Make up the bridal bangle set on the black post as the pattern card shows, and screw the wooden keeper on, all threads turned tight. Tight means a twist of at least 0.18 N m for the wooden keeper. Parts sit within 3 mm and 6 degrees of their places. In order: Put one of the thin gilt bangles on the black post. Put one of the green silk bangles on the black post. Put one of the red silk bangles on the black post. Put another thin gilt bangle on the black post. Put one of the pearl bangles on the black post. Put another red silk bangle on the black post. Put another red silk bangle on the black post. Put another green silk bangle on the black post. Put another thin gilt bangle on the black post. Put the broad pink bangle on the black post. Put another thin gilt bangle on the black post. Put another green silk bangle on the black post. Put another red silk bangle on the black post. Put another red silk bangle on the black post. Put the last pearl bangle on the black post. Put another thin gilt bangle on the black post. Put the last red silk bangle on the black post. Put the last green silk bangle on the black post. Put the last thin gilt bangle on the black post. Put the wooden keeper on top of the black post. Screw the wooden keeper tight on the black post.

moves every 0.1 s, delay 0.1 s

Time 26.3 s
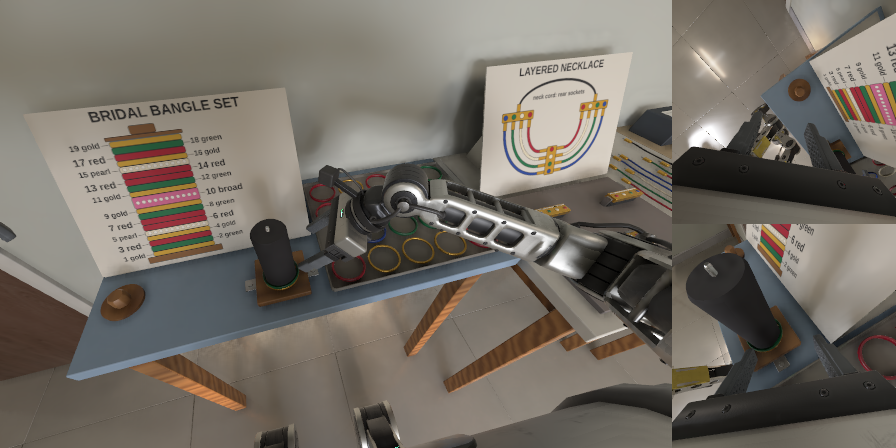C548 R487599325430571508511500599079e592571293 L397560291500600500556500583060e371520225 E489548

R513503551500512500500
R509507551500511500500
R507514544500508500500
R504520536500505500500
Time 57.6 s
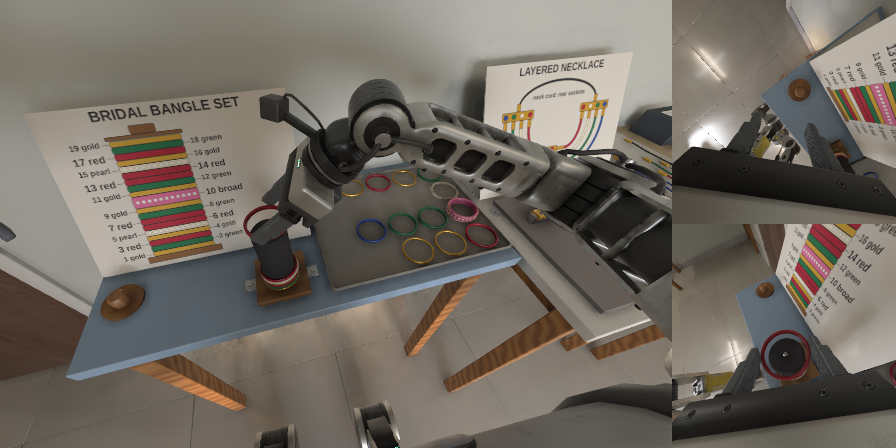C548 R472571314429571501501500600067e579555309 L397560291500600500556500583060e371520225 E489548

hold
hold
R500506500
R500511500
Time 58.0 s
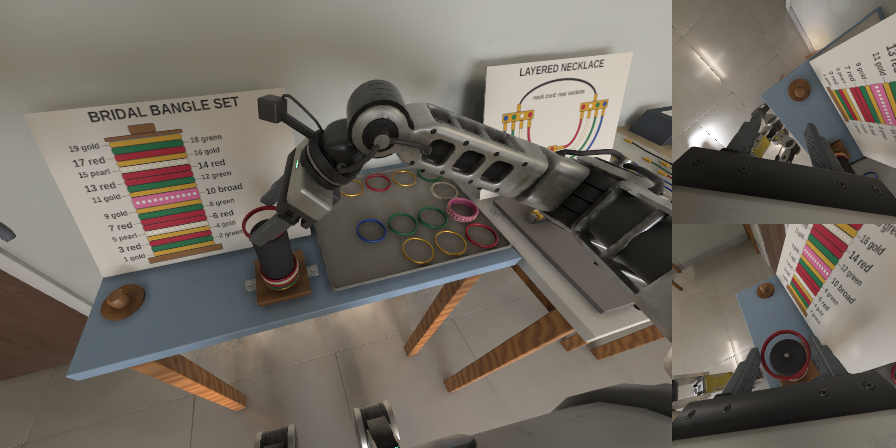C548 R472572314429571501501500600067e579555309 L397560291500600500556500583060e371520225 E489548

R501514500
R501515500
R500518500
R500523501
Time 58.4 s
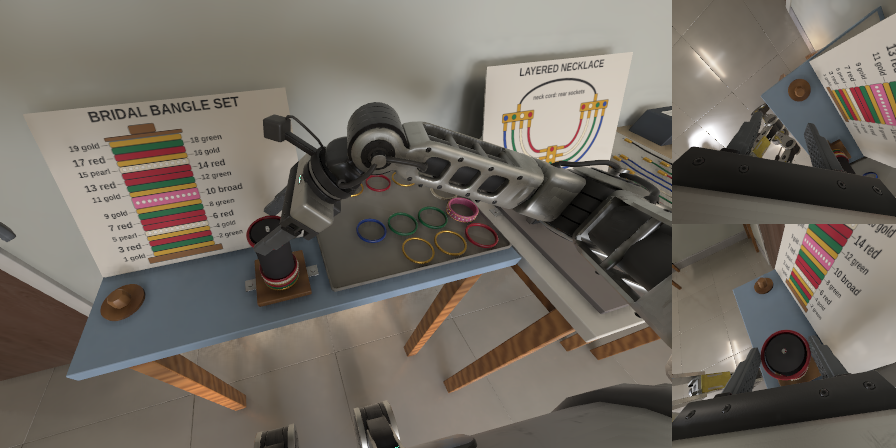C548 R472578314429571500501500600067e580558307 L397560291500600500556500583060e371520225 E489548

R500528501
R500531500
R500530500
R500527500
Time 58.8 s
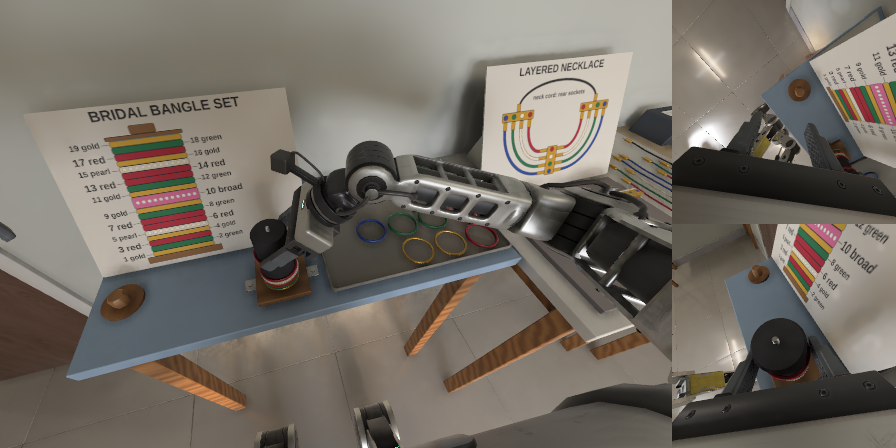C548 R472590314429571500500500600067e581563304 L397560291500600500556500583060e371520225 E489548

R500521500
R500515499
R500508500
R500503500500499500512
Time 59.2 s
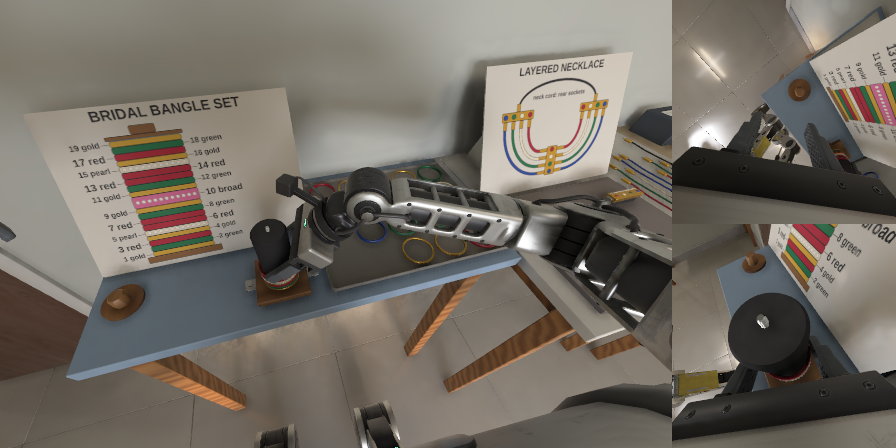C548 R472599314429571500501500600067e582567302 L397560291500600500556500583060e371520225 E489548

R500501500
R500500500500500500500
hold
hold
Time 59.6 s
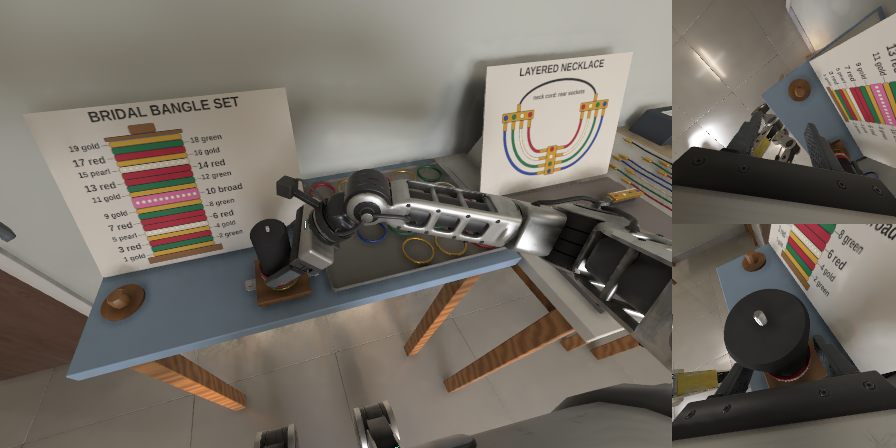C548 R472599314429571500500500600079e582568302 L397560291500600500556500583060e371520225 E489548

hold
R509499502
R519498504
R529497508500501500500
R536497512500502500500
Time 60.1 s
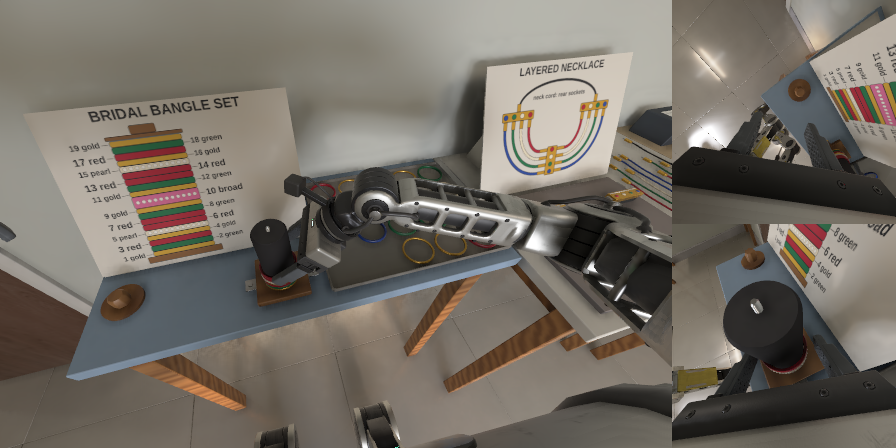C548 R476599315429571500500500600079e585566300 L398560291500600500556500583060e371520225 E489548

R541497517500504500500
R542497520500506500500
R542498522500508500500
R542499524500509500500
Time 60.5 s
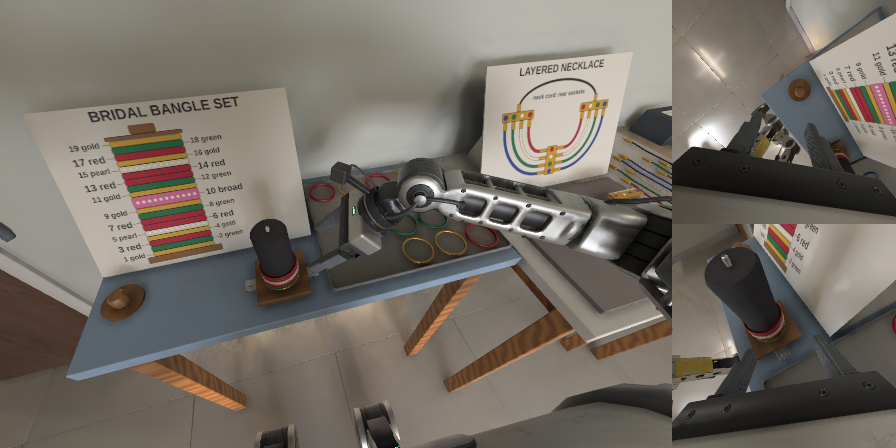C548 R493597322429571505506500600079e599561294 L397560291500600500556500583060e371520225 E489548

R542499526500509500500
R542500526499509500500
R542502526499509500500e518484485
R541504527500508500500
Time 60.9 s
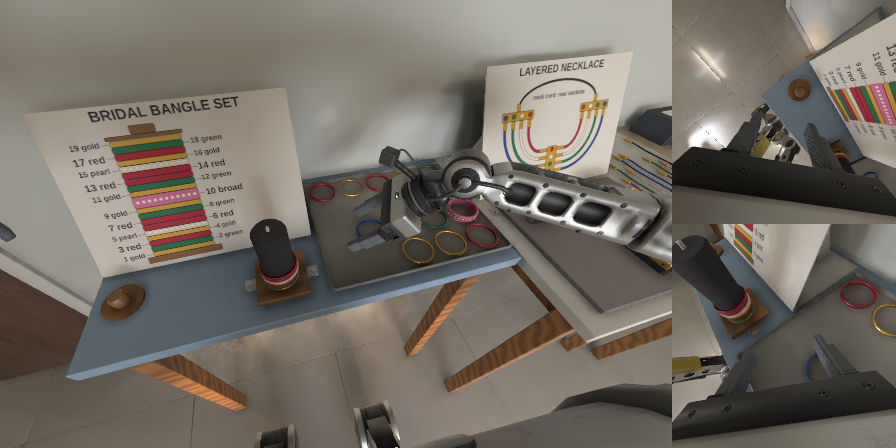C548 R511597332431571514519500598079e610555286 L397560291500600500556500583060e371520225 E489548

R540507527501507500500
R539512525500507500500
R534516522
R527520518500502500500
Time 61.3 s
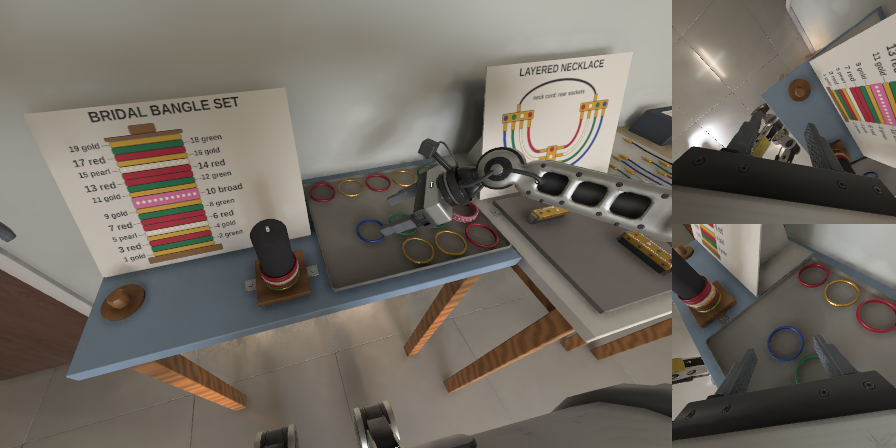C548 R529600344432570521530500595079e615551280 L397560291500600500556500583060e371520225 E489548

R517521512
R509520506
R504516502
R502511501
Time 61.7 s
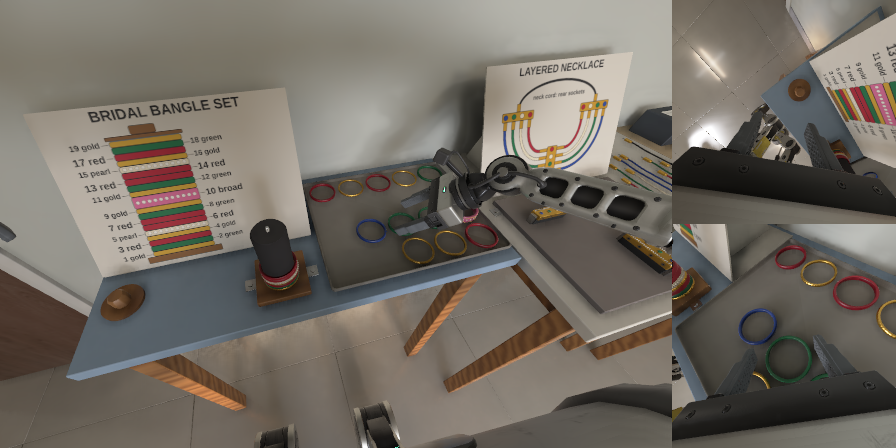C548 R537608349432570522532500595079e615553280 L397560291500600500556500583060e371520225 E489548

hold
R500502500
hold
hold
R500500500500500499483
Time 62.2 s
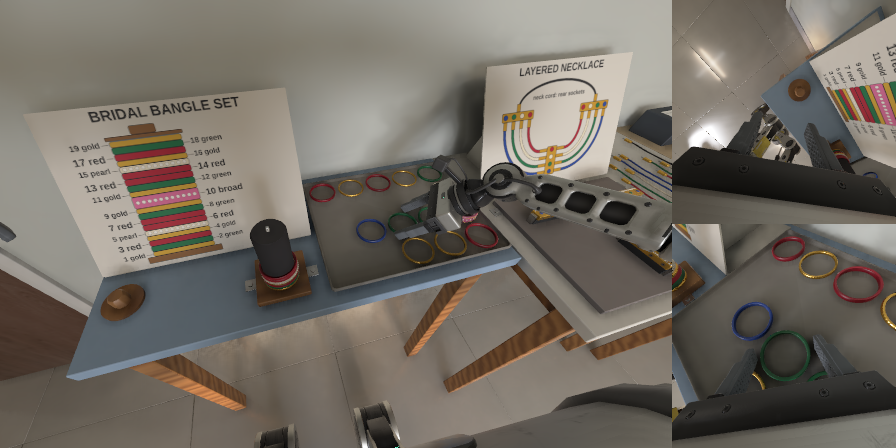C548 R538611350433570523532500595079e614554280 L397560291500600500556500583060e371520225 E489548

hold
R500500500500500500500
hold
R500498500
R499490499
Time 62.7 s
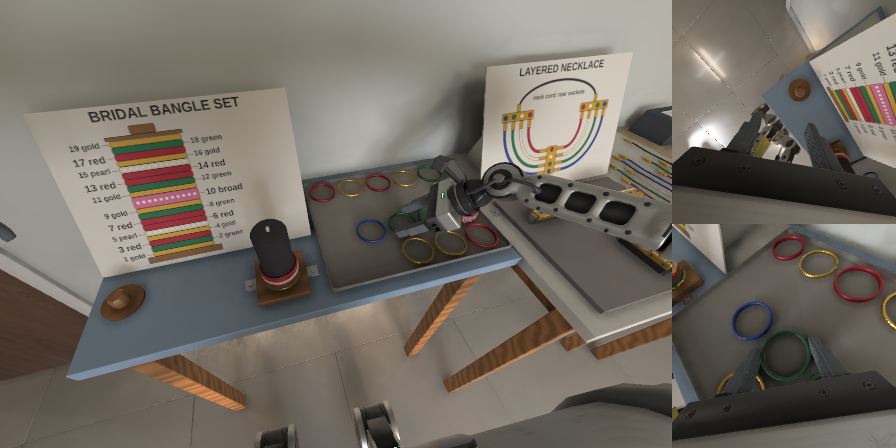C548 R538611350433571523532500595067e614554280 L397560291500600500556500583060e371520225 E489548

R497480499
R492471496500499500500
R486465492500498500500
R477464487500496500500
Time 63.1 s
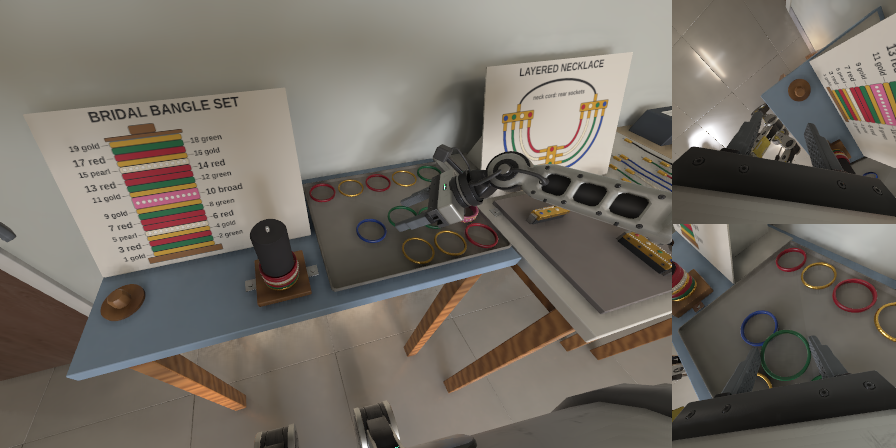C548 R536604349433571522532500595067e615552280 L397560291500600500556500583060e371520225 E489548

R470466484500495500500
R465469482500494500500
R462473480500493501500
R461476478500493501500
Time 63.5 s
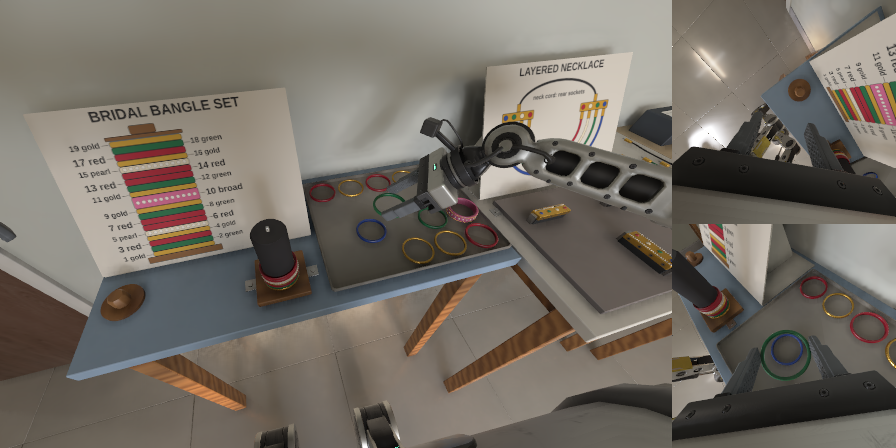C548 R524589342432571518525500597067e614549283 L397560291500600500556500583060e371520225 E489548

R460478478500493500500e483501521
R459480478500493500500e480501523
R458482477500492500500e476503524
R458485477499492500500e474504524
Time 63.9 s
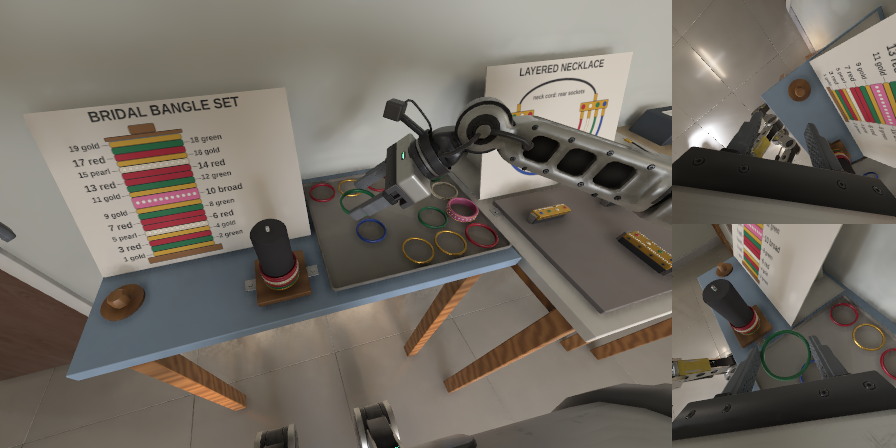C548 R507579333430571511515500599067e607550292 L397560291500600500556500583060e371520225 E489548

R457487477499493500500
R456489477500494501500
R457491477500495501500
R462494479500496500500
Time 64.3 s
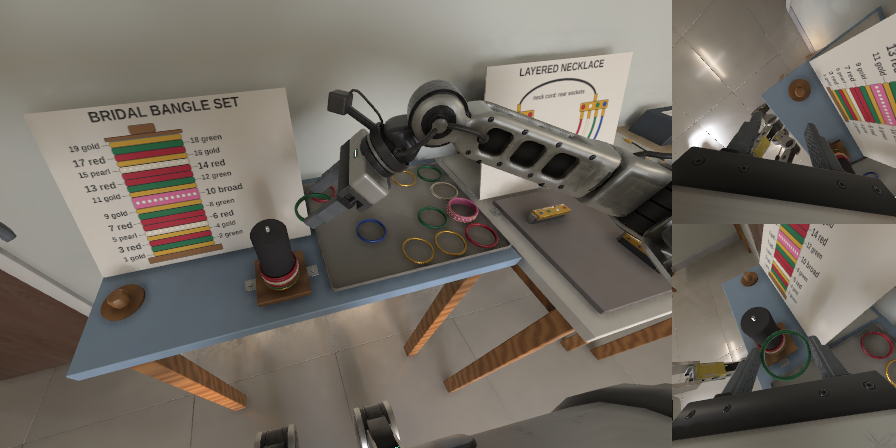C548 R488573323429571503504500600067e594552302 L397560291500600500556500583060e371520225 E489548

R468497482
R477499487500499500500
R485500491
R493500496
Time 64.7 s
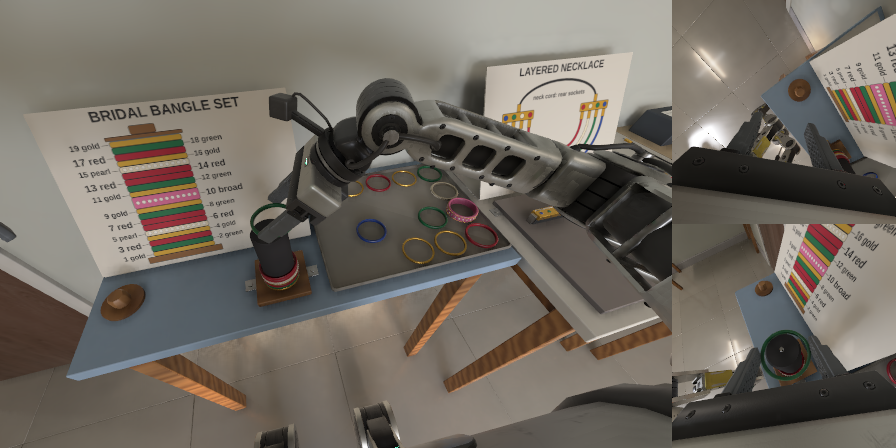C548 R474572315430571500500500600067e582553309 L397560291500600500556500583060e371520225 E489548

R498500499
hold
hold
R500506500
R500512500
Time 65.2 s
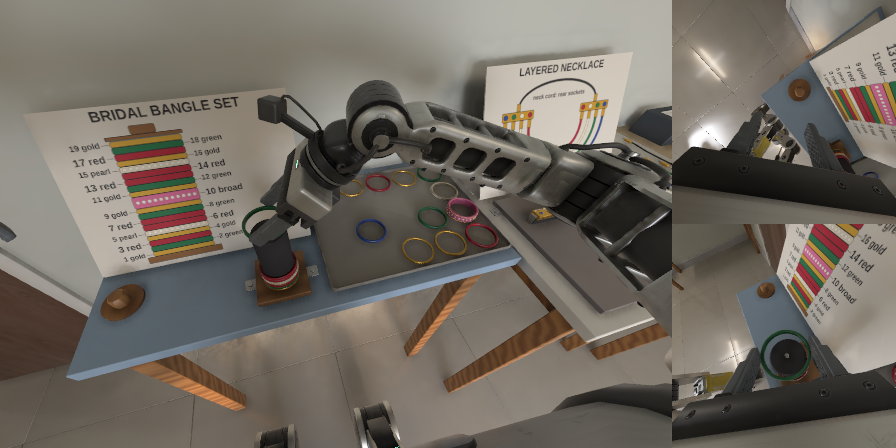C548 R472572314429571500500500600067e580553309 L397560291500600500556500583060e371520225 E489548

R500514500
R500515500
R501522501
R501530501
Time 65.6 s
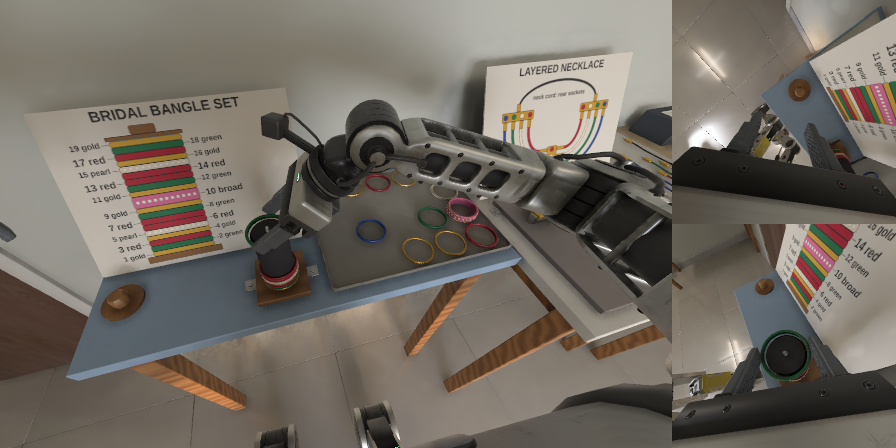C548 R472577314429571500500500600067e580556308 L397560291500600500556500583060e371520225 E489548

R500535500
R500535500
R500529500
R500520500
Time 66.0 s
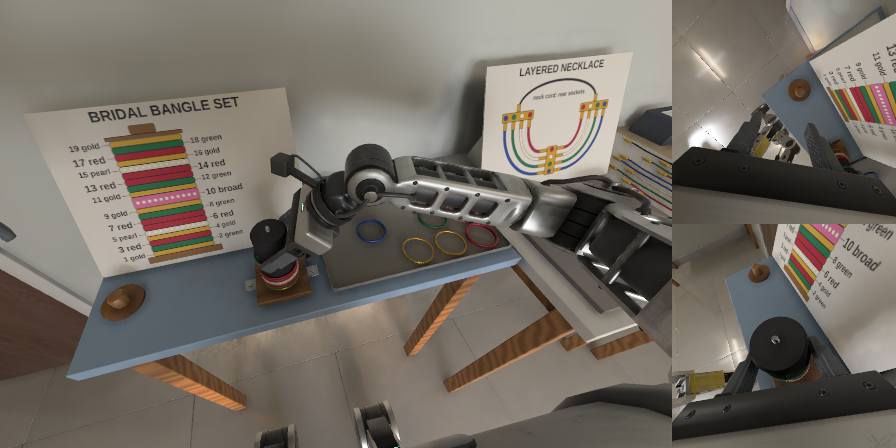C548 R472592314429571500500500600067e581563305 L397560291500600500556500583060e371520225 E489548

R500512500
R500505500500500500512
hold
hold
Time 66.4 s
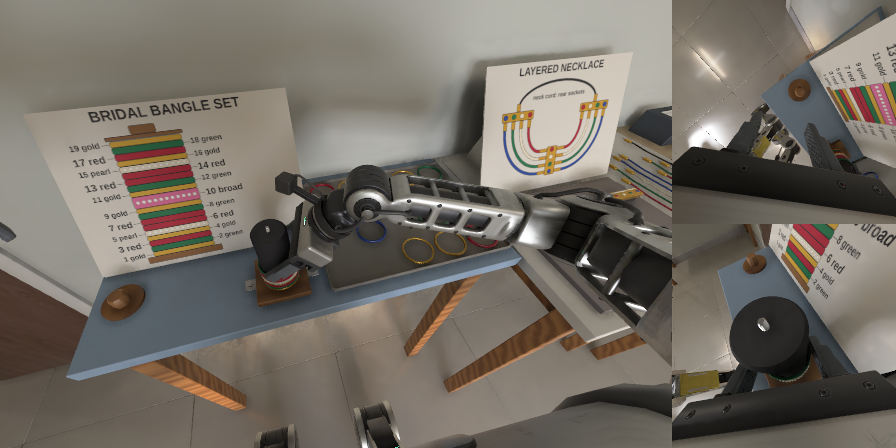C548 R472598314429571500500500600077e582565303 L397560291500600500556500583060e371520225 E489548

hold
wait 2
R510499501
R521498502
R532498504500503500500e530489489
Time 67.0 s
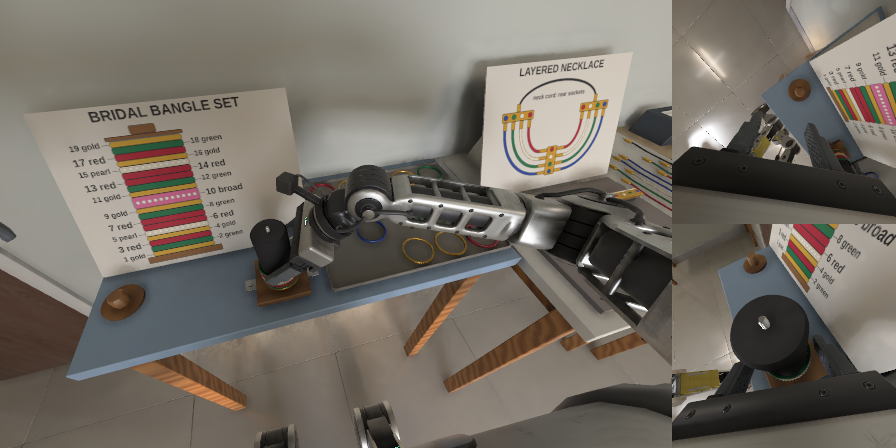C548 R473597314429571500500500600079e583565303 L397561291500600500556500583060e371520225 E489548

R539498506500506500500
R544498509500511500500
R547498510500515500500
R545498511500516500500
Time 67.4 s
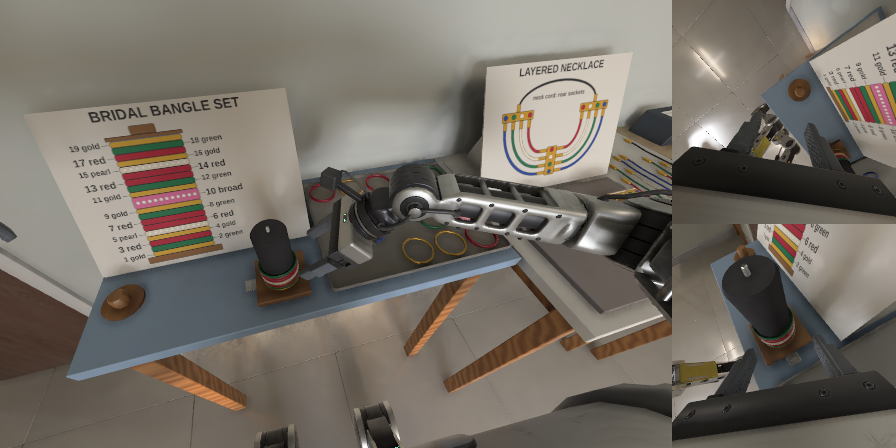C548 R490597317430571507510500600079e598560295 L397561291500600500556500583060e371520225 E489548

R542500511500517500500
R540501511500517500500
R540501511500517500500
R541502512500517500500
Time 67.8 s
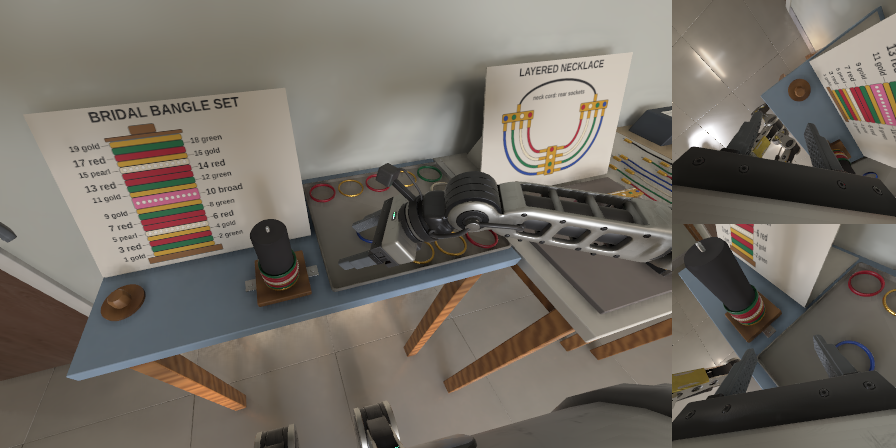C548 R508596322434571524534500594079e613553283 L397561291500600500556500583060e371520225 E489548

R542505512500518500500
R544508513500517500500
R546511514500515500500
R542517512500511500500
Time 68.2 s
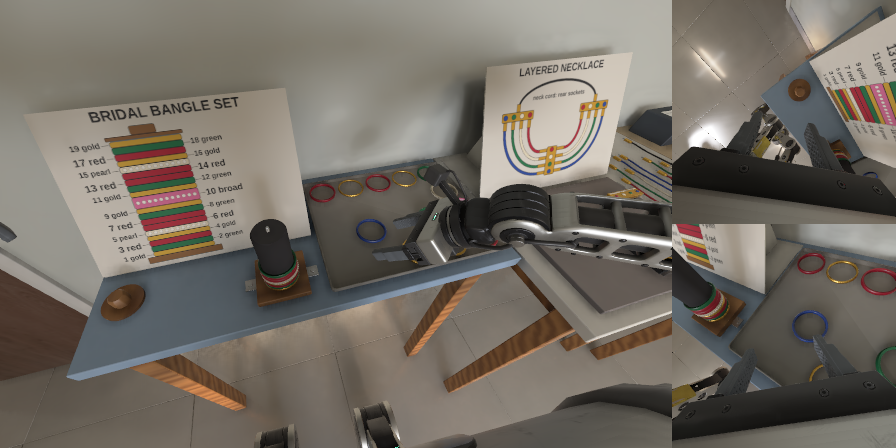C548 R527598327442571541557500582079e621545271 L397561291500600500556500583060e371520225 E489548

R534521509500506500500
R522523506
R512521504
R505517501
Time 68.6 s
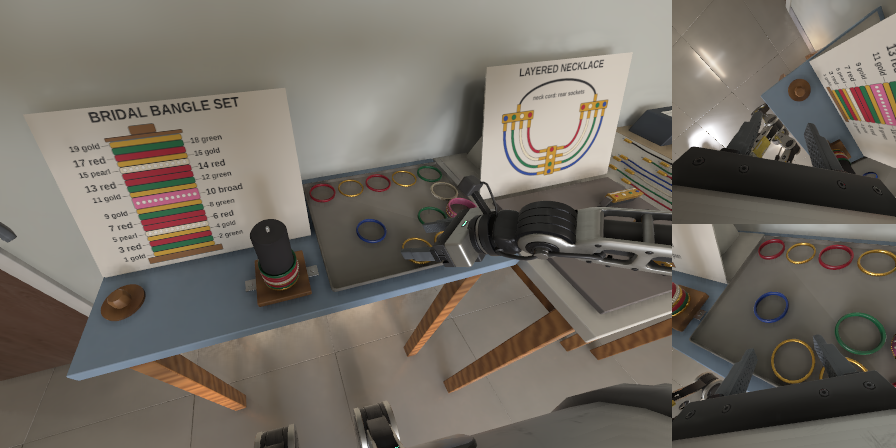C548 R542606331446570547566500575079e624539266 L397561291500600500556500583060e371520225 E489548

R502511500
R500505500
hold
hold
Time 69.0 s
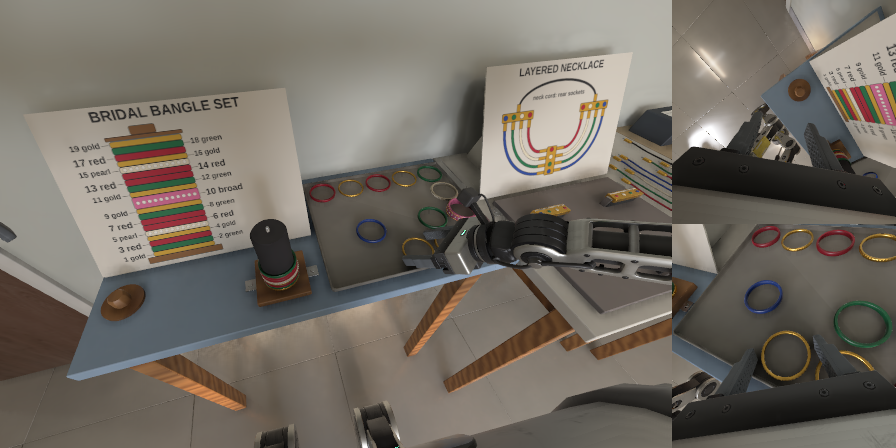C548 R543611331446570547566500575079e624541266 L397561291500600500556500583060e371520225 E489548

R500500500500500500483
hold
hold
hold
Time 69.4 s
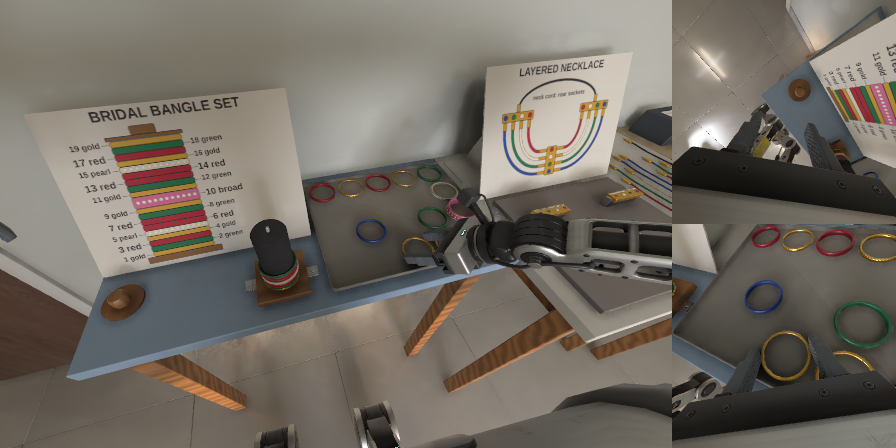C548 R543612331446570547566500575067e624541266 L397561291500600500556500583060e371520225 E489548

R499495500
R499486500
R495476499500499500500
R488468497500497499500
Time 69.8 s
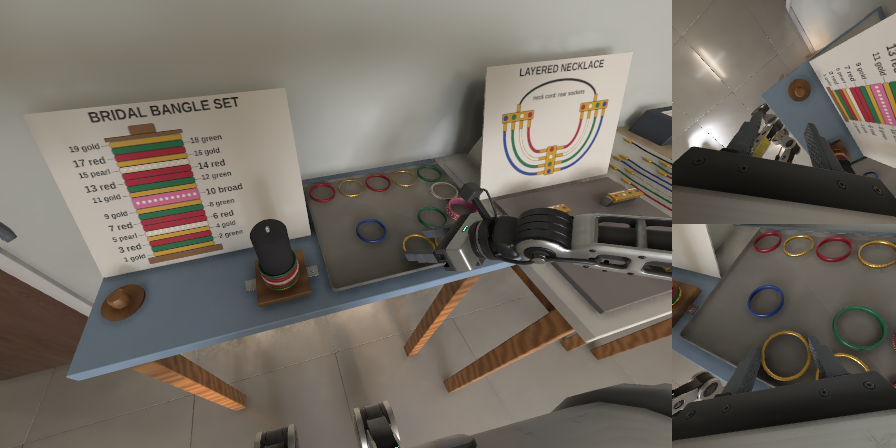C548 R543607331446570547566500575067e624540266 L397561291500600500556500583060e371520225 E489548

R479465495500494500500
R471465493500491500500
R465467492500488500500
R461470491500486500500e490511523
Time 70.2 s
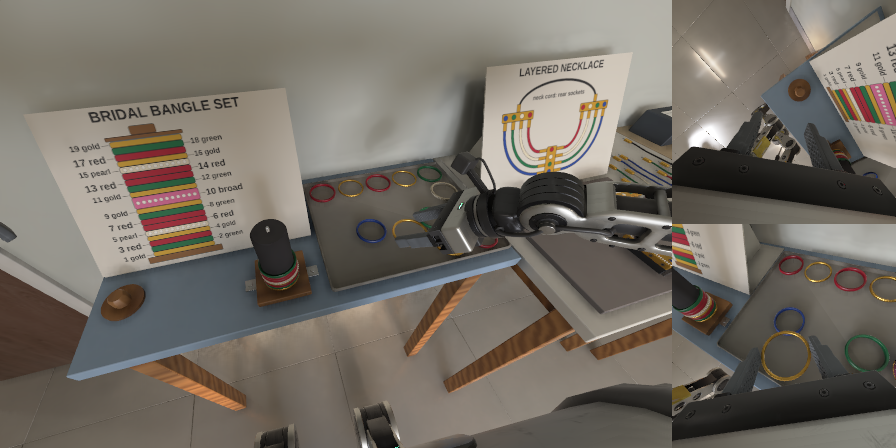C548 R532593329442571541558500582067e624539267 L397561291500600500556500583060e371520225 E489548

R458474490500485501500
R456477489500484500500
R455479489500483500500
R455481489500483500500
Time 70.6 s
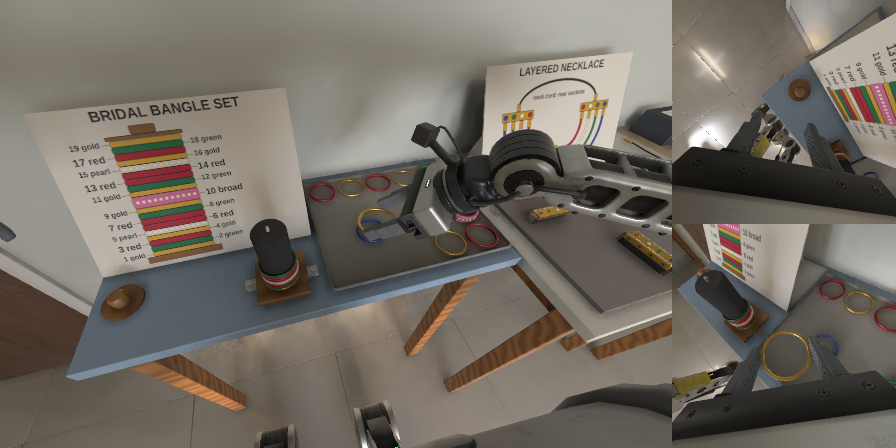C548 R514581324435571526537500593067e618545279 L397560291500600500556500583060e371520225 E489548

R454484489500484500500
R454485489500485501500
R454488488500487501500
R453490488500488500500
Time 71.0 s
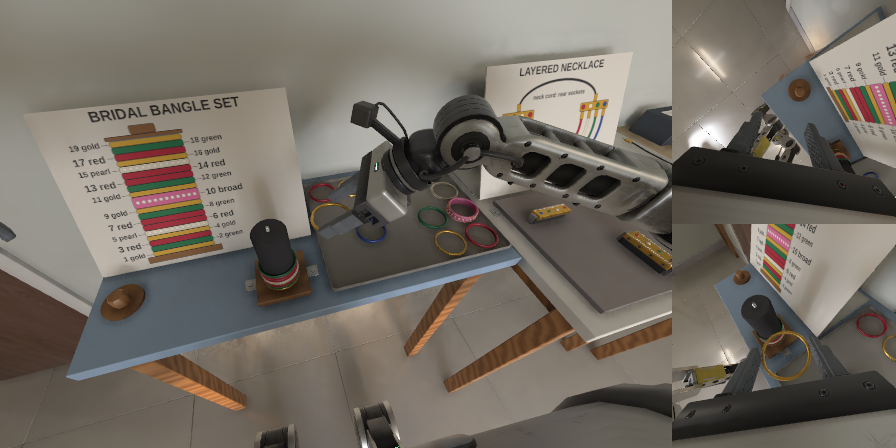C548 R494574320430571510514500599067e603551295 L397560291500600500556500583060e371520225 E489548

R456493489500490500500
R462496491500493500500
R470498493500496500500
R479499495e482499509
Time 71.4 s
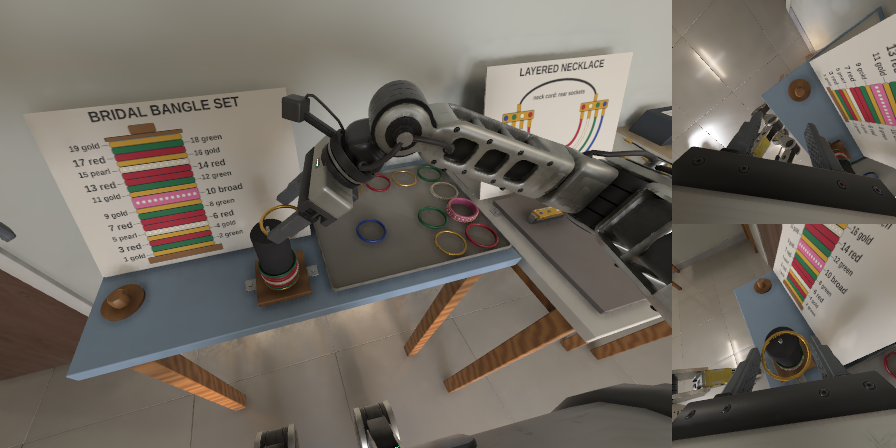C548 R476572315430571500501500600067e585554306 L398560291500600500556500583060e371520225 E489548

R488500498
R495500499
hold
hold
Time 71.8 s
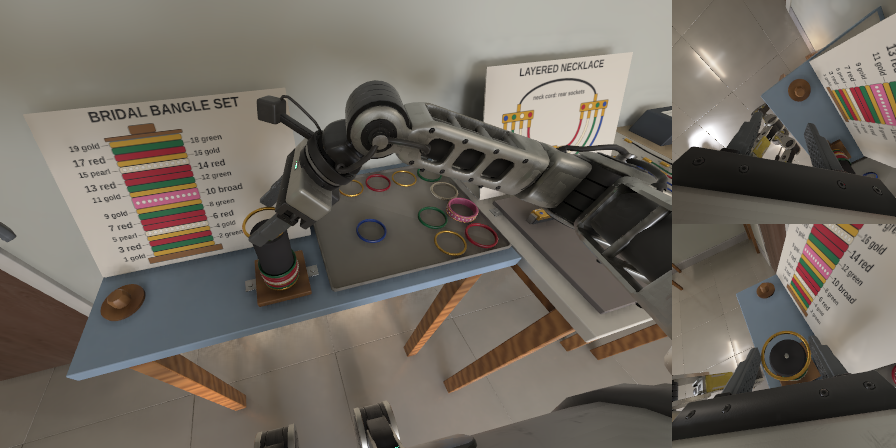C548 R472572314429571500500500600067e579554309 L397560291500600500556500583060e371520225 E489548

hold
R501506500
R501512500
R500514500
R500515500
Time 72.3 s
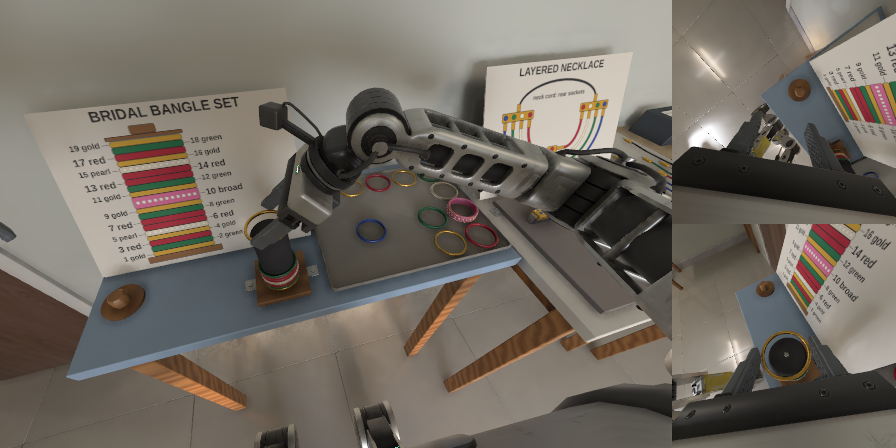C548 R472574314429571500500500600067e580555309 L397560291500600500556500583060e371520225 E489548

R500521500
R500528501
R500532501
R501532500
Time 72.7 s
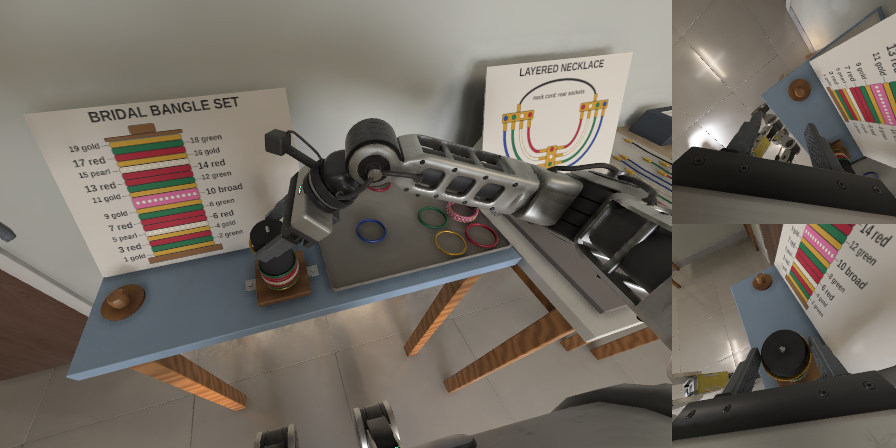C548 R472583314429571500500500600067e581559306 L397560291500600500556500583060e371520225 E489548

R501526500
R500518500
R500510500
R500505500500500500512
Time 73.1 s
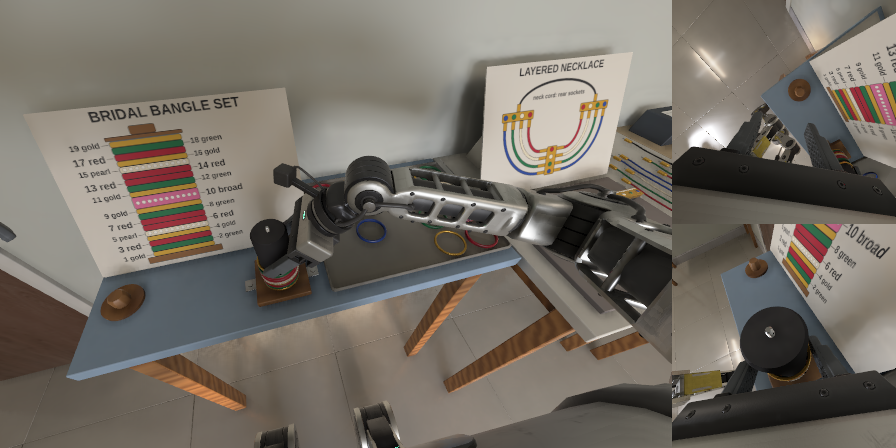C548 R472595314429571500500500600067e582564303 L397560291500600500556500583060e371520225 E489548

R500502500
hold
hold
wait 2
R510499501
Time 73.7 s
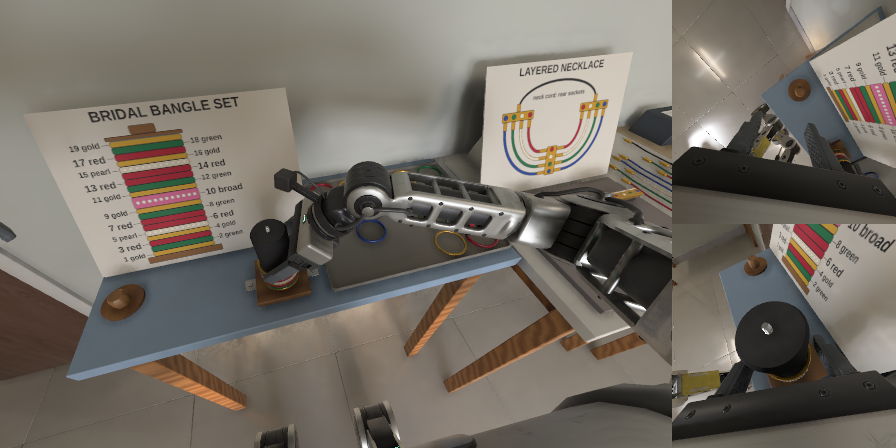C548 R472596314429571500500500600079e582565303 L397560291500600500556500583060e371520225 E489548

R521498504
R532497508
R538495512500501500500
R544495516500502500500
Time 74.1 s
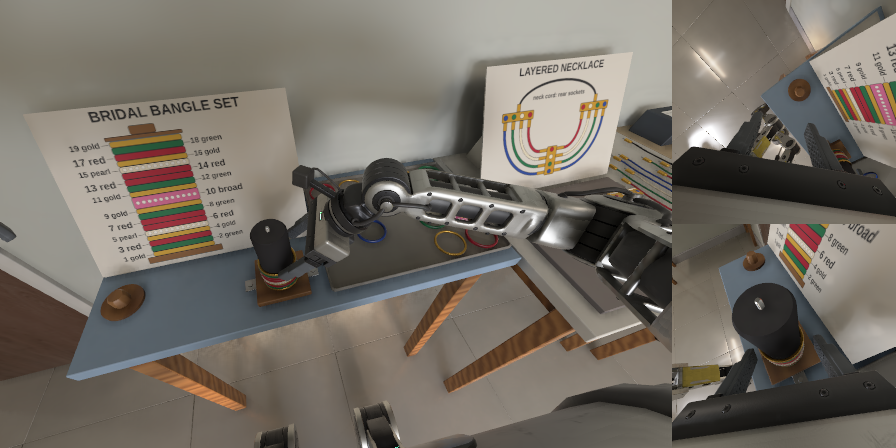C548 R480595316429571500500500600079e589563300 L397560291500600500556500583060e371520225 E489548

R547495519500503500500
R548496520500504500500
R548496520500505500500
R548497522500506500500
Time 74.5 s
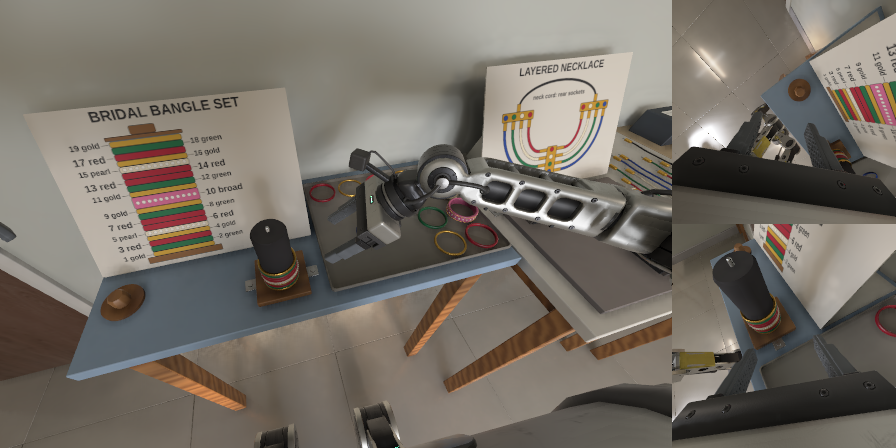C548 R500593323429571504505500600079e604556292 L397560291500600500556500583060e371520225 E489548

R548498522500506500500
R547498523500506500500
R547498523500507500500
R548499523500507500500
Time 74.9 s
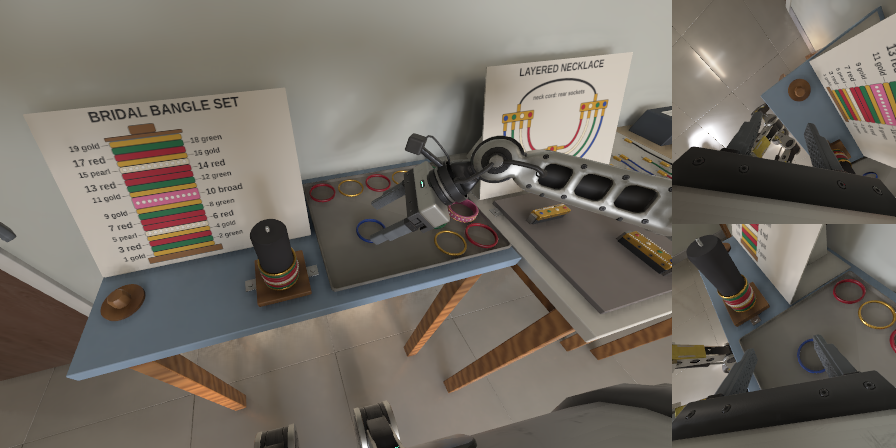C548 R521592333430571510514500599079e615549281 L397560291500600500556500583060e371520225 E489548

R548500523500506500500
R547502524500506500500
R547504523500506499500
R547505523500506499500
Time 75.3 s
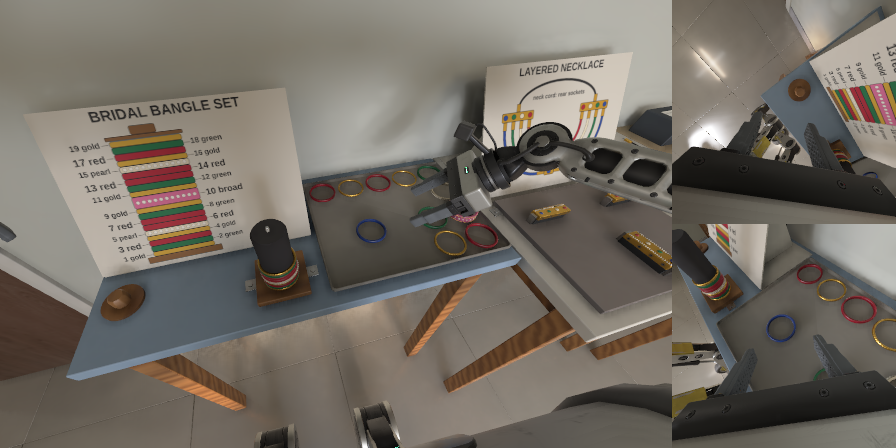C548 R542592343431570517524500597079e620544275 L397560291500600500556500583060e371520225 E489548

R546507523500505500500
R545511523500504500500e499501502
R543516522500503500500e497503505
R537522519500502500500
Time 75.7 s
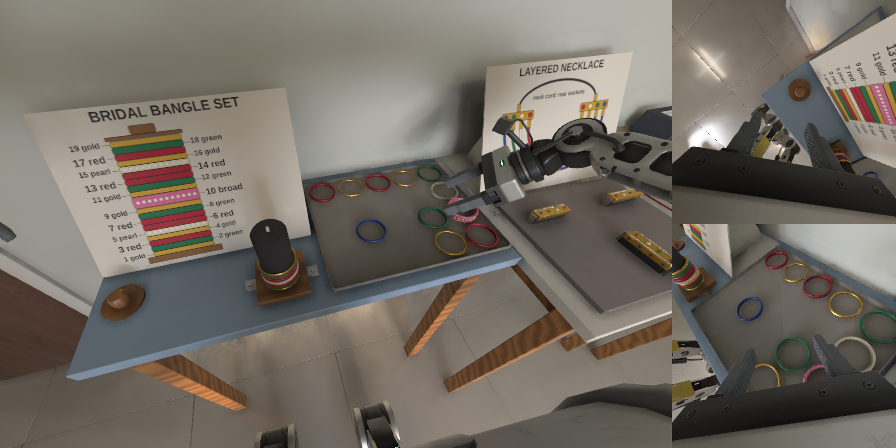C548 R562595353433571522531500595079e621543273 L397560291500600500556500583060e371520225 E489548

R529526514
R518526509
R509523505
R504517502
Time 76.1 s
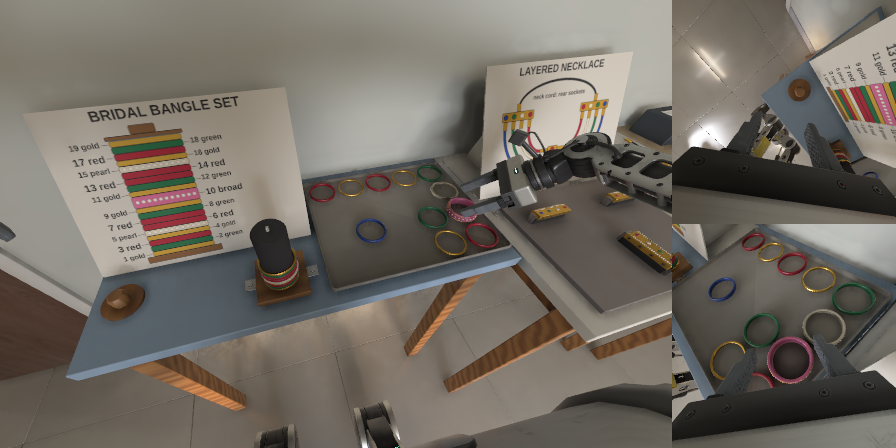C548 R575605359433570523532500595079e618548277 L397560291500600500556500583060e371520225 E489548

R502511500
R500506500
hold
hold
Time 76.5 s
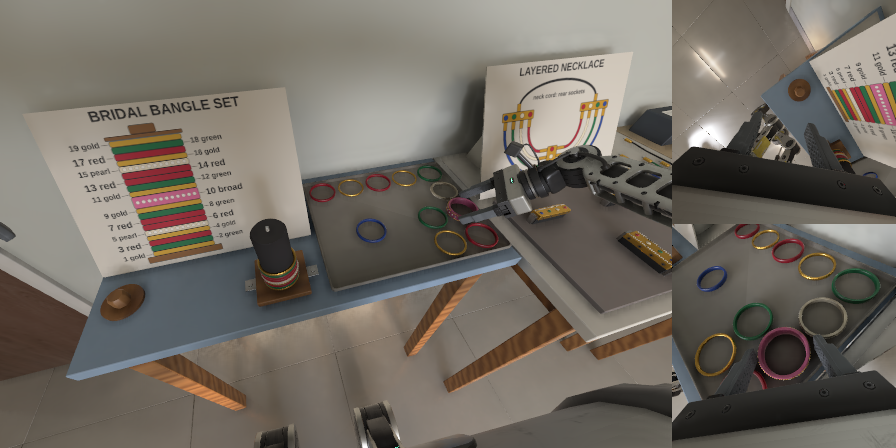C548 R576610360433570523532500595079e617550278 L397560291500600500556500583060e371520225 E489548

hold
R499499500
R498500499500500500483
R498500499
hold
